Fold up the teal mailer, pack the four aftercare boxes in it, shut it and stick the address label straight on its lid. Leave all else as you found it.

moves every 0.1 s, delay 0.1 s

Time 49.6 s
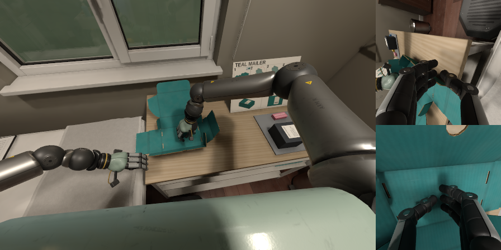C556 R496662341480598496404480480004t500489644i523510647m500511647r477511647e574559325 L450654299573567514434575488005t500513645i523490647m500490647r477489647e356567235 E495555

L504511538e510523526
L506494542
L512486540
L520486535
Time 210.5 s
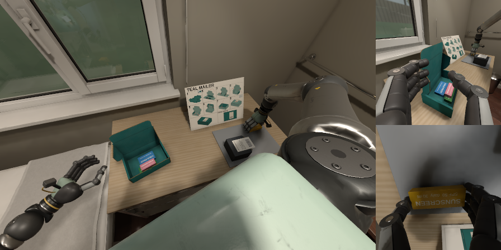C553 R615683387500600500405500468106t500436646i523560647m500560647r477558647e605564327 L409631298553508584584508446038t500529645i523472647m500473646r477473647e367573176 E470552

R476446489500499500500
R460465484500498500500
R447485481499497500500
R441496479499497500500
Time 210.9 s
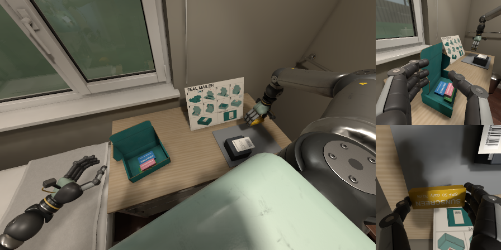C553 R605662384500600501406500467106t500436646i523560647m500560647r477558647e615555319 L409630298553508584584508446038t500529645i523472647m500473646r477473647e367574177 E470552

R439499478500497500500
R440499478500497500500
R440499477500497500500
R441499477500497501500
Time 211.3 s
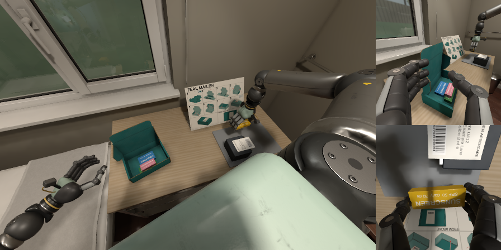C553 R579662375501600501407501463106t500436646i523560647m500560647r477558647e614555319 L409630298553508584584508446038t500529645i523472647m500473646r477473647e367574176 E470552

R441500477499497501500e480499520
R441499479499497501500e475497524
R440499478500497500500
R441499478500497500500
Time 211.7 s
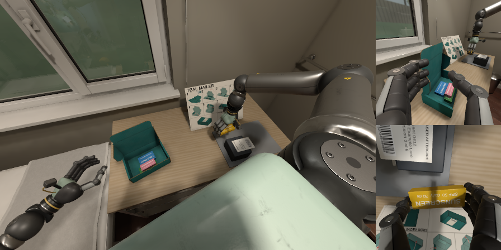C553 R554662365500600500409500458106t500436646i523560647m500560647r477558647e606555328 L409631298553508584584508447038t500529645i523472647m500473646r477473647e367574177 E470552

R441499478500496501500
R441499478500496501500
R440499477500497500500e450501526
R442499478500497500500e448500523
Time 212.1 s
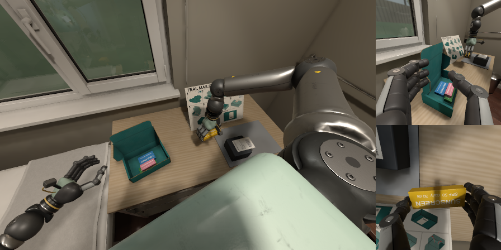C553 R528662356500600501411500454106t500436646i523560647m500560647r477558647e591556338 L409631298553508584584508446038t500529645i523472647m500473646r477473647e367574176 E470552

R441499478500497501500e447502519
R441500477500497501500e444505515
R442499478500497501500e442506511
R442500477500497501500e439507507
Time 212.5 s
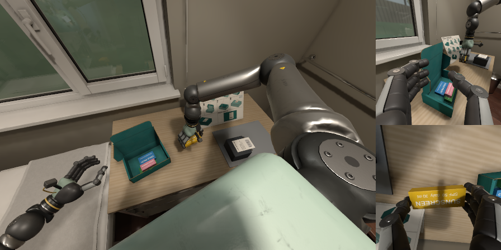C553 R502663346500600501413500450106t500436646i523560647m500560647r477558647e568558347 L409632298553508584584508447038t500529645i523472647m500473646r477473647e368574177 E470552

R443501475e440506503
R445502474500499500500
R444503472
R447505472
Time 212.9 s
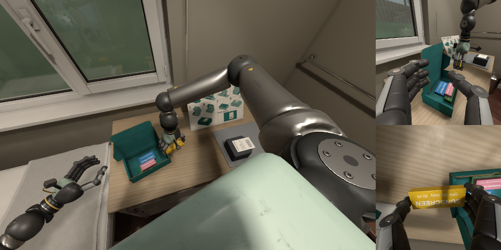C553 R477663336500600501415500447106t500436646i523560647m500560647r477558647e542560348 L409631298553508584584508446038t500529645i523472647m500473646r477473647e368574176 E470552

R451505473
R459504476500499501500
R468502481e466504487
R483501489e480500492
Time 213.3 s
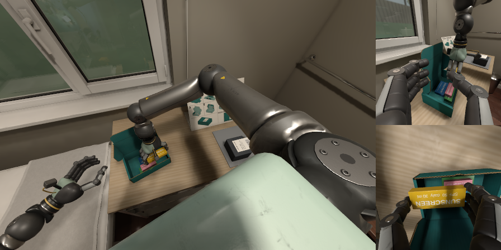C553 R456665324500600500415500447106t500436646i523560647m500560647r477558647e520565343 L410631298553508584584508446038t500529645i523472647m500473646r477473647e368574177 E470552

R495500497
hold
hold
hold
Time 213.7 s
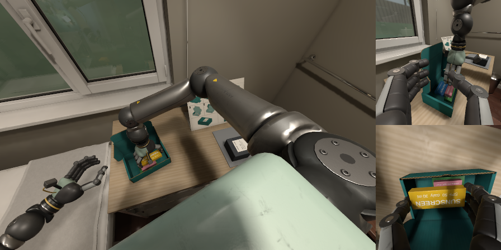C553 R451666322500600500415500447106t500436646i523560647m500560647r477558647e515565341 L410631298553508584584508446038t500529645i523472647m500473646r477473647e368574177 E470552

hold
R489503508
R477508517
R472515521
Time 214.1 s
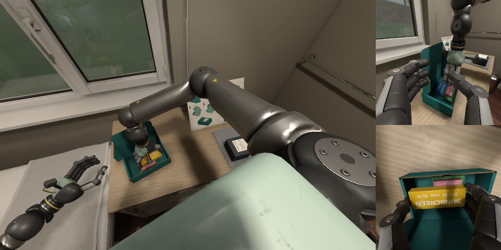C553 R449667323500600500416500447106t500436646i523560647m500560647r477558647e514565340 L410631298553508584584508446038t500529645i523472647m500473646r477473647e368574177 E470552

R473522520
R483528513
R495531504
R501526500
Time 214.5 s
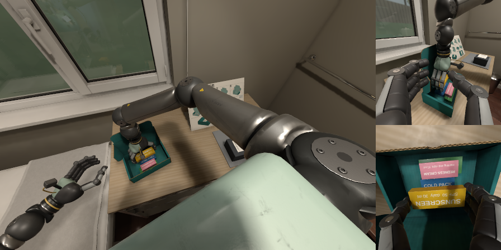C553 R438676331500600500416500447106t500436646i523560647m500560647r477558647e504571333 L410631298553508584584508446038t500529645i523472647m500473646r477473647e368574177 E470552

R502519500
R502510500
R501503499
hold
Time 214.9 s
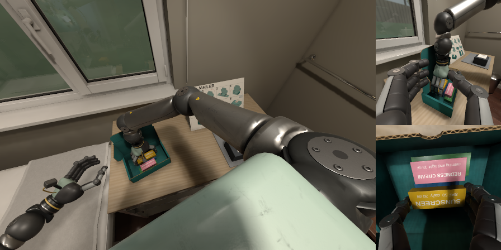C553 R438685331500600500416500446106t500436646i523559647m500559647r477558647e502576331 L410631298553508584584508446038t500529645i523472647m500473646r477473647e368574177 E470552

Ri500496500m500496501r500496501
Rt500506501i500497500m500497501r500497501
Rt500502500i500499500m500499500r500499500
Rt500499500i500500501m500501500r500501500
Ri500501500
Ri500501500m500501500r500501500
Rt500500501i500501500m500501500r500501500
Rt500498500i500503500m500503500r500503500
Rt500494500i500507500m500507500r500509500
Rt500491499i500508500m500510500
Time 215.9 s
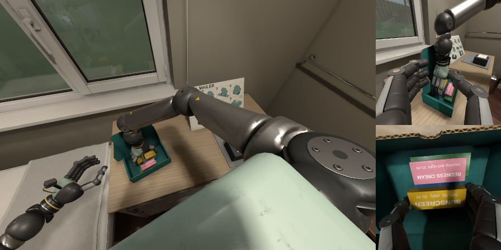C553 R438685331500600500416500447112t500433645i523563647m500562647r477561647e502576331 L410631298553508584584508446038t500529645i523472647m500473646r477473647e368574177 E470552

Rt500494500i500508500r500509500
Rt500498500
Rm500501500
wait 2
R503497498
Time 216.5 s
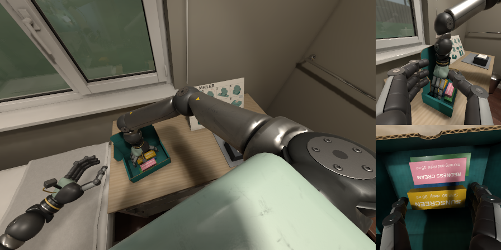C553 R438685331500600500416500447126t500426645i523572647m500572647r477572647e502576331 L410631298553508584584508446038t500529645i523472647m500473646r477473647e368574177 E470552

R510487485
R519476473e514487514
R523471472e516484515
R524471478e515486513
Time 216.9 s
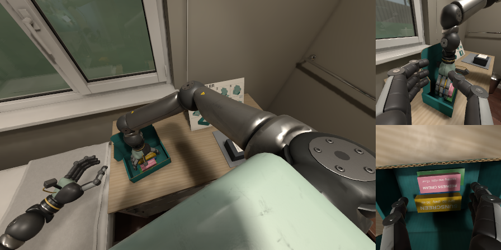C553 R443679324500600501416500446126t500426645i523572647m500572647r477572647e506573334 L410631298553508584584508446038t500529645i523472647m500473646r477473647e368574177 E470552

R521474488e515487511
R517478496
R511487500
hold
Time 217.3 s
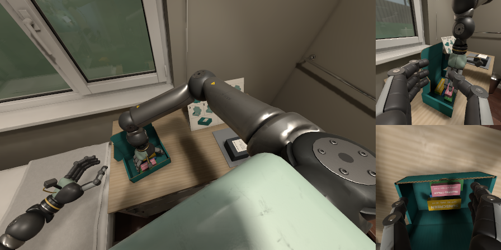C553 R451669319499600501415500447126t500426645i523572647m500572647r477572647e514567340 L410631298553508584584508446038t500529645i523472647m500473646r477473647e368574177 E470552

hold
hold
R516498509498500502500t500503500i500497500m500497500r500497500 Lt500503500i500497500m500496500r500496500
R533496519497500505500t500507500i500493500m500493500r500493500 Lt500507500i500493500m500493500r500493500
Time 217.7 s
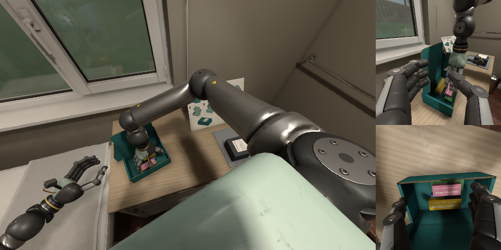C553 R451668320499600500416499446126t500426645i523572647m500572647r477572647e515567340 L410631298553508584584508446038t500529645i523472647m500473646r477473647e368574177 E470552

R546495528495500508500t500509500i500491500m500491500r500491500 Lt500510500i500490500m500490500r500490500
R550495530494500510500t500510500i500490500m500490500r500490500 Lt500512500i500489500m500489500r500489500
R540499524492500512500t500509500i500490500m500490500r500490500 Lm500491500
R525502514491500514500t500507499i500489499m500489499r500489499e559503500 L501499500500500501500i500495500r500495500
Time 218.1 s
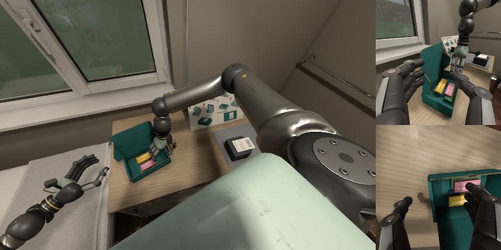C553 R470666331487599492416485447106t500437646i523561647m500560647r477561647e542566347 L410631298553508584584508446059t500539645i523462647m500462646r477462647e367574176 E470552

R512505508491500515500t500506499i500489499m500489499r500489499 L503496505498502508500
R504506505491500515500t500506500i500489500m500489500r500489500 L507492512496504517500
R502508503490500515500t500507499i500490500m500489500r500490500 L512488518494506525500
R503508502490500516500t500508499i500489500m500489500r500489500 L516487521493507529500
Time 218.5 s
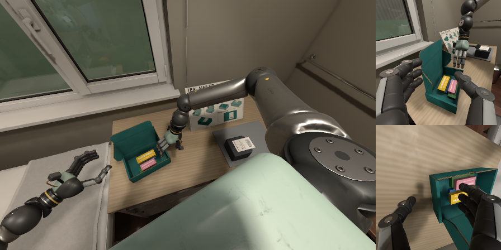C553 R473668334466592479423460451086t500444645i523548646m500547646r477548646e564568347 L412629302554520582580519443066t500543645i523459647m500459646r477459647e367571177 E470552

R504508503490500516500t500509500i500489500m500488500r500489500 L517485522492508531500
R503507502491500515500t500510500i500488500m500488500r500488500 L518486521492508532500
R502507502491500516500t500510500i500488500m500488500r500488500 L517487522492508532500
R502508502491500516500t500510500i500490500m500495500r500490500 L516487522492508532500e493495560
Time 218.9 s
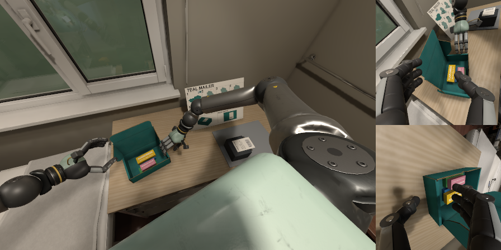C553 R473671335446577466435437458063t500453645i523534647m500533646r477534647e574575342 L418624311545552572557545431066t500543645i523459647m500459646r477459647e363568186 E470552

R502508502491500515500t500510500i500495500m500495500r500495500 L516487522492508532500e496490571
R502507502491500514500t500511500i500497500r500497500 L517487522492508533500e502484582
R502506501493500511500t500512500i500498500m500497500 L517488522491508532500
R502504500495501509500t500503500i500497500r500497500 L517488525492507531500
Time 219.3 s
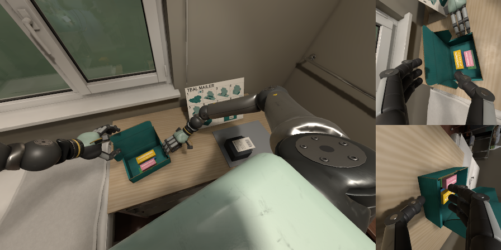C553 R474674336432559457450419468045t500465645i523527647m500528646r477527647e577581339 L425619321522576561524556421066t500543645i523459647m500459646r477459647e362565214 E470552

R501502499497501505500t500509498i500493499m500493499r500493499 L513494533494505525500
Rt500502500i500500501m500499500r500499500 L510502540495504517500e530480565
Rt500503500i500500499m500499500r500500499 L505507538497502508500e523482543
Ri500503501m500503501r500503501e499502500 L501507531e516492525
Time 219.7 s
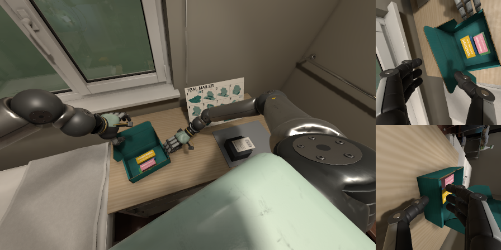C553 R474675336428553455455415472035t500471644i523524647m500524646r477523646e577585337 L429618336501585553500553415066t500543645i523459647m500459646r477459647e372555247 E470552

Ri500502500 L499505516
hold
L500500498
hold
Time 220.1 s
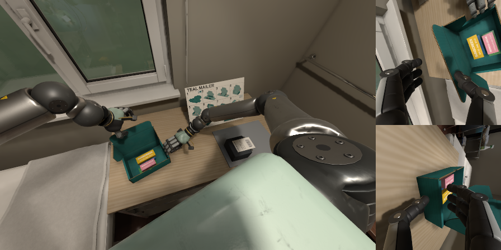C553 R474675336428553455455415472037t500472645i523526647m500526647r477526647e578585337 L429620343500585553499553415066t500543645i523459647m500459646r477459647e377552253 E470552

hold
hold
R499499499 L499499498
R498499499
hold
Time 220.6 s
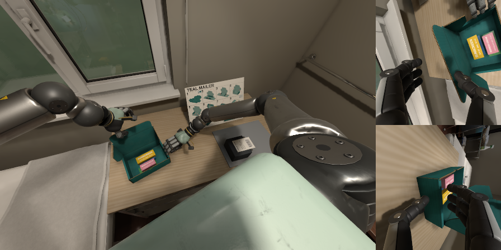C553 R474675336428553455455415472037t500472645i523526647m500526647r477526647e578585337 L429620343500585553499553415066t500543645i523459647m500459646r477459647e376552253 E470552

hold
hold
R500507498e493502501 L498515498501500500500
R499515498 L497530498502499500500
